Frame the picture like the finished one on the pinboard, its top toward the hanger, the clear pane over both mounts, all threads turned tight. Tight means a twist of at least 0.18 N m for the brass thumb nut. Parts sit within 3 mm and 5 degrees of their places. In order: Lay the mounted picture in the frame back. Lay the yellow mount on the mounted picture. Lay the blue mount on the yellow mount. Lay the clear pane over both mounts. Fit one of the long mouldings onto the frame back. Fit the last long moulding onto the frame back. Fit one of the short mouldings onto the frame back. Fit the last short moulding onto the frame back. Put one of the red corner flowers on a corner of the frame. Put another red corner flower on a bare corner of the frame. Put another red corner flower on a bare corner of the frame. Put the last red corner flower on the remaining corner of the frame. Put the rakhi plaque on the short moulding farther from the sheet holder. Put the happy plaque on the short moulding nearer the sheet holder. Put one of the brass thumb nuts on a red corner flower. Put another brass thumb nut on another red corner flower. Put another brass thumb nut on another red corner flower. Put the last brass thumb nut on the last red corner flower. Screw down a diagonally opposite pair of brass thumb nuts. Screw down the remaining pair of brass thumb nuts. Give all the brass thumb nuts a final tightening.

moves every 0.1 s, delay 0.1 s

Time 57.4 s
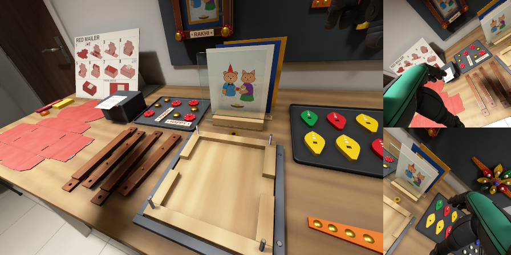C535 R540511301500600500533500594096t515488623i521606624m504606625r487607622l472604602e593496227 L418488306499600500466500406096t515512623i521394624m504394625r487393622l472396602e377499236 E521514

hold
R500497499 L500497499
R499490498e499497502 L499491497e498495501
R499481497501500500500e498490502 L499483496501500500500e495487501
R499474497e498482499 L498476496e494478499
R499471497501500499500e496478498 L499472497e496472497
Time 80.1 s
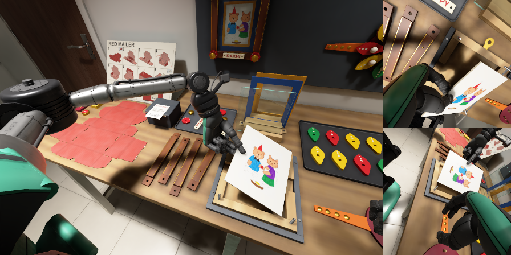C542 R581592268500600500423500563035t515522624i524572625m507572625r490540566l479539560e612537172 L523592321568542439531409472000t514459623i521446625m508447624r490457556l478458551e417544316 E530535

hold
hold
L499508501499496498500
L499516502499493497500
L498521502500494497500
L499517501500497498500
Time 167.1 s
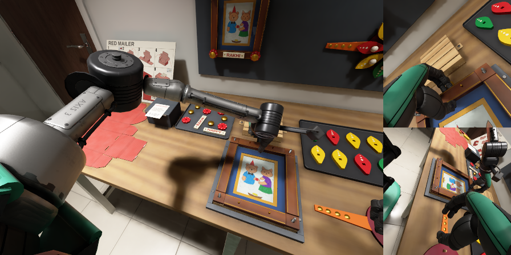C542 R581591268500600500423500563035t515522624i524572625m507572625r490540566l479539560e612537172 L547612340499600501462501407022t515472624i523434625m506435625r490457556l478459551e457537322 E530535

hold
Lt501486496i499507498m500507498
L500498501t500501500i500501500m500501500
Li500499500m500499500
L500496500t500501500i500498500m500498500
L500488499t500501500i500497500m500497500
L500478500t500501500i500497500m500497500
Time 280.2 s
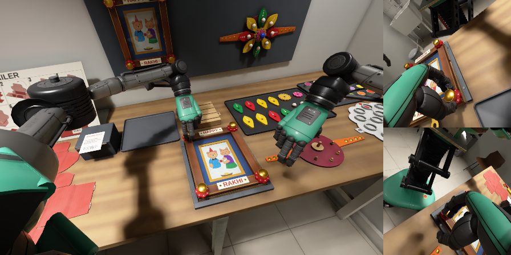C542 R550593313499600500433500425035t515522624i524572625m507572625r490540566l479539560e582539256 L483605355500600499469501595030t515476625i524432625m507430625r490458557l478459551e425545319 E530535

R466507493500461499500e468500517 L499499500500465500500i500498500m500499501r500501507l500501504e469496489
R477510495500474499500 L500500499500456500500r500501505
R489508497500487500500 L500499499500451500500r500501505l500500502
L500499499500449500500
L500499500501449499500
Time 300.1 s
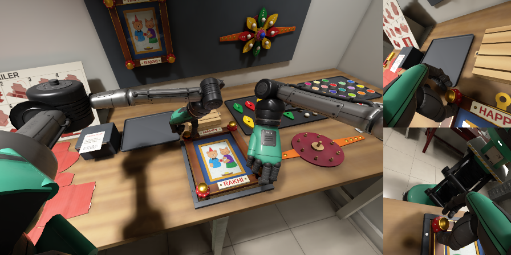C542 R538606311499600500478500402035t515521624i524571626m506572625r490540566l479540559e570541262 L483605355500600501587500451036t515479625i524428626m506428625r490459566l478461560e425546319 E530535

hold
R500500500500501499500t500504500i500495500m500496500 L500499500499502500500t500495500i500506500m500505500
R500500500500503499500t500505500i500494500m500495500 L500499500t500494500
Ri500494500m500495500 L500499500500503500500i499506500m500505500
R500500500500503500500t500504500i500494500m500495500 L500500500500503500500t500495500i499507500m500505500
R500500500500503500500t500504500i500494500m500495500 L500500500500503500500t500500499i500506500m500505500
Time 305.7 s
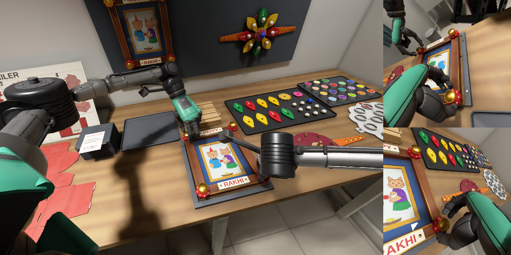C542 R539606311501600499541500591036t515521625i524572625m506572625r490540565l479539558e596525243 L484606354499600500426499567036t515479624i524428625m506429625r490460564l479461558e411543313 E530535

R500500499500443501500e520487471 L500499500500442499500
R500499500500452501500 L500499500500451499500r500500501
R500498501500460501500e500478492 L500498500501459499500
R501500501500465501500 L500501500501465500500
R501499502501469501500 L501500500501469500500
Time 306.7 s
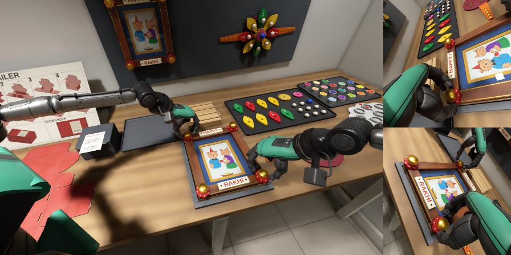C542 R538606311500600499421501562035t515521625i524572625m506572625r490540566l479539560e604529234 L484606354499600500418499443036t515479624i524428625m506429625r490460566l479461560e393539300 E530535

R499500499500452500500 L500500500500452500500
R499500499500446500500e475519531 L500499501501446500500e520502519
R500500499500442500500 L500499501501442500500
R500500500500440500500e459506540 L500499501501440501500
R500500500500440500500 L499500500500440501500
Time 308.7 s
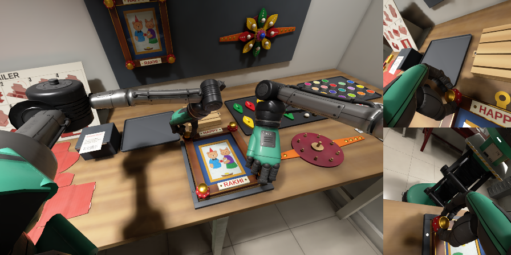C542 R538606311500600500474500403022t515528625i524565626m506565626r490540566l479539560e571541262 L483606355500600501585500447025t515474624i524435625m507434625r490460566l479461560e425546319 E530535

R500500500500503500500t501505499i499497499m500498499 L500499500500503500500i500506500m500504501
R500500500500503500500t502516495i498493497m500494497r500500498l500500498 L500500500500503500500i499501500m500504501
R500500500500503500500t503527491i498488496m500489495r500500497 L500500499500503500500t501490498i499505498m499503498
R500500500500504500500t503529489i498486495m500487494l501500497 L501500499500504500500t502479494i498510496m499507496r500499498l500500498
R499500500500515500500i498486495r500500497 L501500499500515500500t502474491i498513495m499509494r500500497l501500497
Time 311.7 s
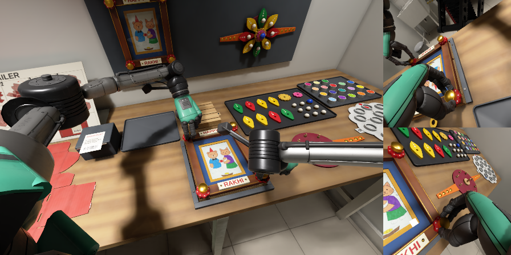C542 R539607311499600500582500557016t515530624i525561625m505562625r490543556l478542551e586528253 L484606354501600500471501596017t515471624i524439625m506439624r490457556l478459551e426544319 E530535

R500499500499554500500 L500499499501553501500
R500499500499538500500 L500499499500537502500
R500499499499519500500 L500499499500519502500
hold
hold
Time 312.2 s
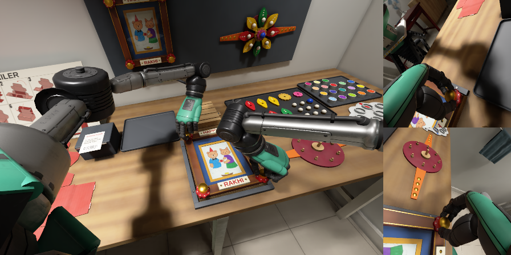C542 R538606311500600501599500486016t515530624i525561625m505562625r490543556l478542551e574534260 L483606354500600499543501590017t516471624i524439626m506439625r490457556l478459551e438542322 E530535

Rt505527490m500489495 Lt500475491i497514494m500508496
R501500500500502500500t502513496i498493498m500495498 L500499499501501500500t500487497i499507498m500504499
R502500501t500499500i500499500m500499500 L500500499501502500500t500501500i500500501m500500501
Rt500499500i500501500m500501500 L500500499501501500500i500499500m500499500
R501500500500496500500t501499500i500502500m500502500 L500500499500497501500t500501500i500499500m500498500
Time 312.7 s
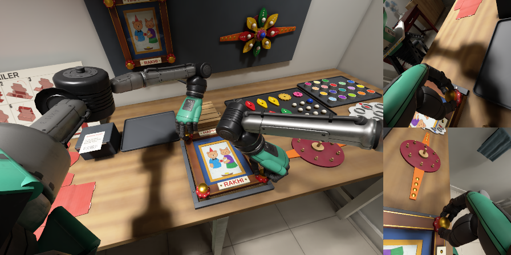C542 R539606311500600501599500483019t514528624i525562626m505562625r490543556l478542551e574535261 L484606354501600499546500589020t516473624i525438626m506438626r490457556l478459551e438542322 E530535

R500500501500485500500t501499500i500503500m500503500e505491497 L500500500500484501500t499501499i500498499m500497499
R500500501500471499500t501498500i500504500m500503500 L500500500500470500500t500502500i500497500m500496500
R500499500500456499500t501494500i500508500m500508500r500499502l500499503 L500500500501456500500t499506500i499490499m500492500r500501502l501502502e477501496
R500500499499446500500t500494500i499507500m501507500r500498506 L499500500501446500500i499492499r500502506l501502505
R500499499499441500500r500498504l501498506e534479475 L500499500500441500500t500502500i500495500r500501504l500501504
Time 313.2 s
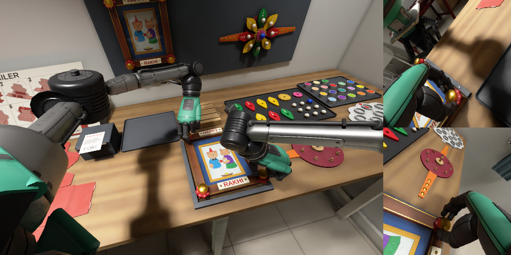C542 R539607311500600501598500519028t516524625i525567625m505567625r490543556l478541552e578530258 L484606354500600500512500599028t516476624i524433626m506433625r490457556l478459551e434543321 E530535

R500499500500440500500t500499500r500497504 L499499500500439500500r500501507l500501503
R499499500501440500500t500501500r500498504l500500503e535483467 L500499500500439499500t500499500m500499500l500500502e448496480
R499500500500440500500l500500502 L499500500500439499500r500501505
R499499499500440500500l500500502e528488466 L500499500500440499500l500500502
R500499499500441500500r500501502 L499500500500441500500
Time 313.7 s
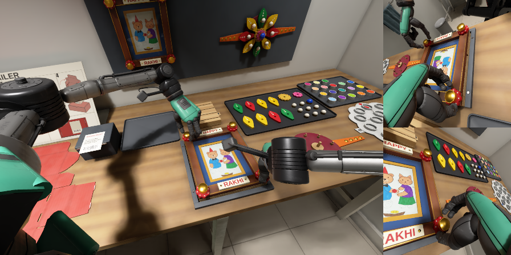C542 R538607312501600500525500597036t515521625i524572625m506572625r490539564l478540558e597521241 L484606354499600500415500553036t515479624i524428626m506428625r490460565l478461557e407542311 E530535

R500499499500449501500 L500499500501449499500l500500502
R500500500500458501500e498478493 L500500500501458499500e480497485
R500500501500466501500 L500500500501465499500l501500502
R501499503500471501500r500500501 L500500501501470499500
R501497503501475501500e508514496 L499499500501474499500
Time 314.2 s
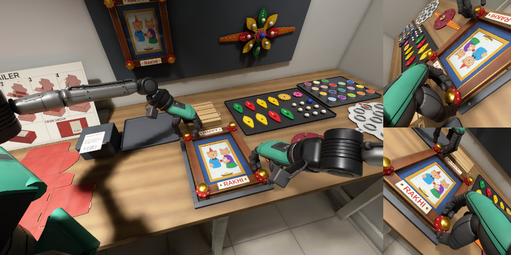C542 R538607311501600500450501586036t515521625i524572625m506572625r490540566l478539559e597511237 L484606354500600500402500478036t515479624i524428626m506428625r490460566l479461559e395539301 E530535

R500498501501474500500e523546489 L500499499500474500500
R501501498500469500500 L501499499500470500500
R502501499500464500500 L501499500500465500500
R501501500500459500500 L499501500499459500500
R499500500500456500500 L499500501500455500500
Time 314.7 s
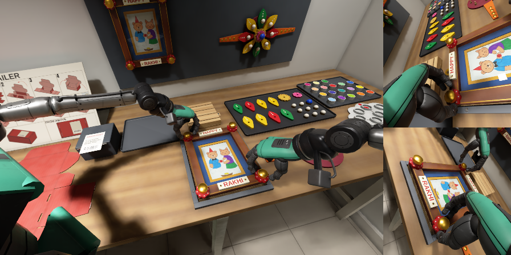C542 R538607312500600500417500556036t515521625i524572625m506572625r490540566l478539559e603530234 L484606355500600500422500438036t515479624i524428626m506428625r490460566l479461560e393539300 E530535

R499500500500450500500 L500500501500450500500
R500500499500444499500e471516534 L500499501500445500500
R500500499500440499500 L500499501500440500500
R499499500500439499500e456503540 L500500501500439501500e544505532
R500500500500440499500 L500500500500440501500
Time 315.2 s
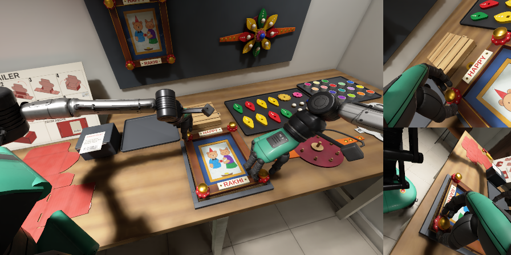C542 R538607311500600501404500472036t515521625i524572625m506572625r490540566l478539559e593542247 L483606355501600500498500400036t515479624i524428626m506428625r490460566l479461560e401541307 E530535

R500500500500442499500e453495532 L499499499500442502500
R501500499500447498500 L499499498499446501500
R501499500500453498500e464491519 L500500498499453501500
R501499500500469498500 L500500499499469501500
R501499501500485498500 L500500499499486501500
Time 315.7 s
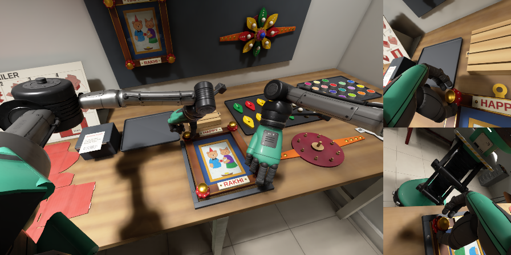C542 R538606311498600500466499406036t515521625i524572625m506572625r490540566l478539559e573541261 L483605355501600501580500440036t515479624i524428626m506428625r490460566l479461560e422545318 E530535

R502500500
hold
hold
R500499500501502500500t500505500i500495500m500495500 L501500500500501500500t500496500i499505500m500504500
R500499500501503500500t500506500 L501499500500502500500t500495500i499506500m500505500
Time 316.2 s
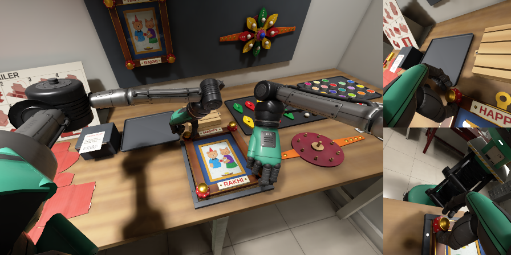C542 R538606311500600500478500402036t515521625i524572625m506572625r490540566l478539559e570540262 L483605355500600500587500450036t515479624i524428626m506428625r490460566l479461560e425546319 E530535

R501499500501503500500i500494500m500495500 L500499500500503501500i500506500
R501500500500503499500t500505500i500494500m500495500 L499499499500503501500t500496500i500506500m500505500
R500500500500503500500t500505500i500494500m500495500 L500500499500503500500t500496500i500506500m500505500
R499500500500503500500t500505500i500494500m500495500 L500499500500503499500i500506500m500505500
R500500500500503500500t500505499i499497499m500498499 L500500500500503500500t499501500i500501499m500505500
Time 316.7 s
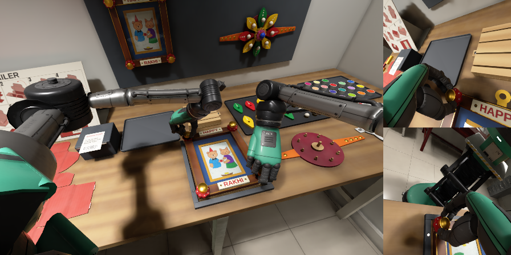C542 R538606311500600501474501404021t515528625i524564626m506565626r490540566l478539559e571540262 L483605355500600500584500446022t516473624i524436626m506435625r490460566l479461560e424546319 E530535

R500500500500503500500t501516495i498493497m500493497r500500498l501500498 L500500500500503500500t500494498i499505498m500502499l500500499
R500500500500503500500t502526490i498488495m500489494r500500497 L500500500500504500500t501482495i498509497m500506497r500500497l500500498
R500500500500505500500t503528489i498486495m500487494r500500497l501500497 L500499500500506500500t502478493i498511496m500507496l500500497
R499499499500516500500t503528489i498485495m499486494r500500497 L500499500500516500500t502480494m500508497r500500497e489493497
R499499499500530500500r500500497l500500498 L500499500500529500500i499511497r500500497l501499497
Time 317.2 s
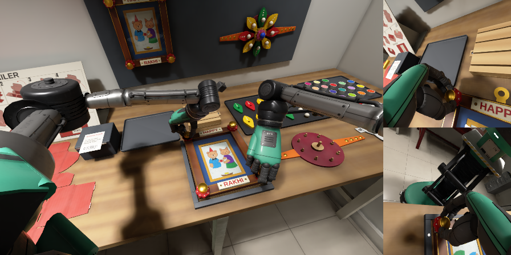C542 R538606311500600501468501405017t515531624i524562625m506564625r490540564l479539557e572540261 L483605355500600500580500441019t516471624i524438625m506438625r490460564l479461558e423545318 E530535

R500499499501544501500r500500497l500500498e534500482 L500499500500544500500t501480494r500500497
R500499500501554501500t504527489r500500497l500500498 L500499500500554500500r500500497l501499498
R500499500501559501500e547496466 L500499500500559499500r500500497l500500498
R499499500500561501500r500501497l500501498 L500500499500560499500t502477492i497511496m499510495l500500498
R499499501500559501500e539489462 L501500499500559499500t503475491i497513495m499511495r500499497l500500498
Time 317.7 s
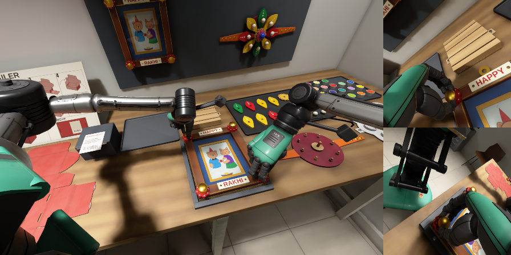C542 R538607311501600501412501452016t515531624i525562625m505563625r490540560l479540554e589541251 L483606355499600500519500402018t515471624i525439626m506437625r490460560l479460554e406542311 E530535

R500499501501558501500 L500500499500558499500t503473489i497514494m499513494l500499498
R500499501501553501500i496485495r499501499l500501498e523477471 L500499499500553499500t503473490
R500499501501547501500 L500499499500547499500r499499499
R500499502501541501500e504463489 L501500500500541499500t503474490l500499499
R499499502501536501500i497484494r500501499 L501500500500536500500
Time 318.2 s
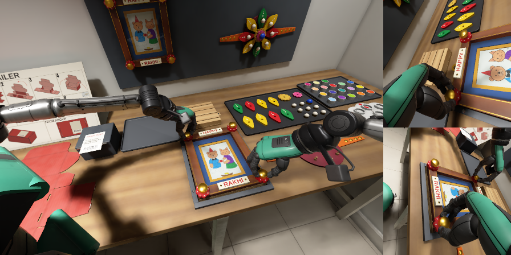C542 R538607311501600500410501543016t516531624i524562626m505562625r490541557l478541551e603532236 L484606355499600500432500427017t515470624i524439625m505438625r490459557l479459552e393540300 E530535

R499499502501532501500e480444508 L501499500500532500500r500498499e501501502
R499499502500527500500e470442513 L501499500500527500500t503477492i497513496m501510496
R500499501500523500500t502528489i497486495m501490496r500502499e473457511 L501499500500523499500t502481494i498510497m501508497
R500500500500523500500e493491503 L501499499500524500500t502478492i498512496m500509496
R500500500500528500500e513523494 L501500499499528500500t501480493i498511496m500509496e512501511
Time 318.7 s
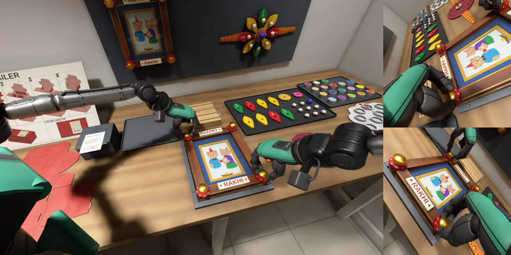C542 R539607311500600500443500582016t516530624i524561625m505562625r490542556l478541551e595509238 L484606354500600501404500471018t516471624i524439625m506438625r490457556l478458551e395540301 E530535

R501500501500533500500m500488495 L501500499499533500500t501481494
R501500502500543500500 L500499499500542500500t502479493
R501500502500552499500e493522518 L500500498500552500500t502476492i497512496m499510496
R501499502501559500500e481516528 L500500499500559500500t503473490i497513496m499511495
R502499501501561500500e471511534 L500499499500561500500t503476492i498512496m500510496e549503528
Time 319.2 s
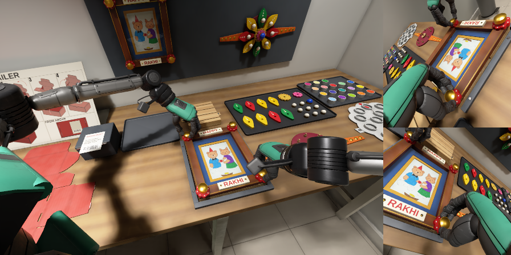C542 R538607311500600500503500600017t515530624i525562625m506563625r490543556l478541551e598520239 L484606354500600500406500534018t515471624i524439625m506438625r490457556l478458551e404542309 E530535

R502499501501561500500 L500499499500561501500t503474490i498514495m500511495
R502499501500561500500e462514535 L500500499500560501500t503472490m500512495
R502499500500561500500 L500500499500559501500
R502499500499559500500e464516526 L500499499500559501500t502472489m500511495e543497511
R501499499499554500500e469514520 L500499499501554501500
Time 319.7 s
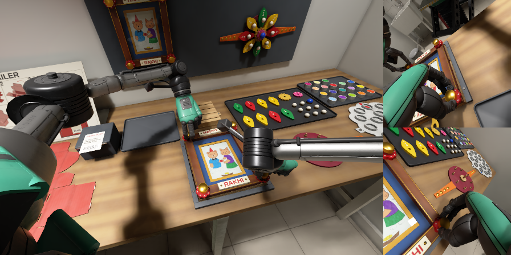C542 R539607311499600501587500549017t515530624i524561625m506562625r490543556l478541551e583526254 L484606354501600500480501598017t516471624i524439625m506439625r490457556l478458551e428543320 E530535

R501499499499548500500 L500499499501547501500
R501499499499532500500t505529489 L500499499501531501500
R501499499499515500500 L500499499500515502500
hold
hold
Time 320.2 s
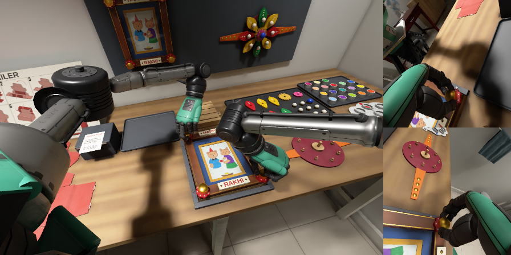C542 R538607311500600501599500485017t515530624i524561625m506562625r490543556l478541551e573533261 L484606354500600499545501589017t517471624i524439626m506439625r490457556l478458551e439542322 E530535

R501500500500501500500t504525491i497488495m500490495 L499500499501501500500t500476492i498512496m500509496
R502500500500502500500t501511497i499495498m500496498 Lt500490497i499505498m500504498
R502499500500501500500t500499500i500501500m500501500 Lt500501500i500499500m500499500
R501499500499497501500t500499500 L500500499501496501500m500499500
R501500500499484500500t500499500i500502500m500502500e505491497 L500500499501484501500t500501500i500498500m500498500
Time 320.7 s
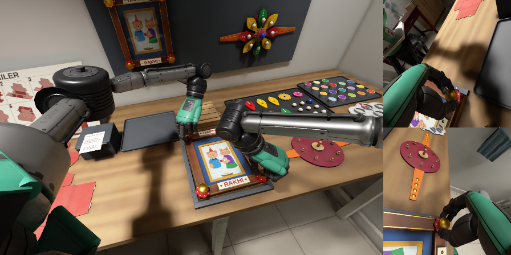C542 R539607311501600501599500484019t515528625i525561625m506563625r490543556l478541551e573533261 L483606354500600499546501589020t517473624i524438625m506438625r490457556l478458551e439542322 E530535

R500500500500470500500t501499500i500503500m500502500 L500500500501470501500t500501500i500498500m500498500
R500500500500456500500t500497499i500505500m500505500 L499500500501456500500t500503500i499495500m500495500e477502496
R500500500499446500500t500494499i500509500m500507500r500499502l501498503 L499500500501446500500t499507500i499491500m500493501r500501502l500501501
R500499500499441500500m500506500r500498506l500498505e532479476 L500500500500441500500t499505500i499493500m500494501r500502506l501502505
R499499500500439500500t500496500i499504500r500498504l500499504 L500500500500439499500t499502500i500496500m500496500r500502505l500502504e451499485
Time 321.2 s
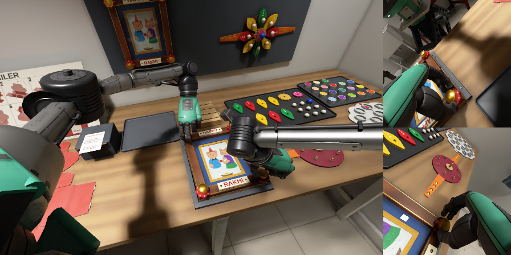C542 R539607312500600500592500538030t515523624i524568625m506568625r490543556l478541551e580527256 L483606354499600500492500600030t517477624i524432626m506432625r490457556l478458551e430543320 E530535

R499499500500439500500t500500501r500498506l500500502 L500500500500439499500t499499500r500503504l500502506
R499500499500439500500r500499505l500500502e535488464 L499498500501439499500r500502503l500501504
R500500499500440500500t500502500r500499505 L499499500501439500500r500501503l501500504
R500500499500441500500r500500502e520486472 L499499500501440500500l501500502
R500500499500450501500r500500501l501500502 L500500500501449499500
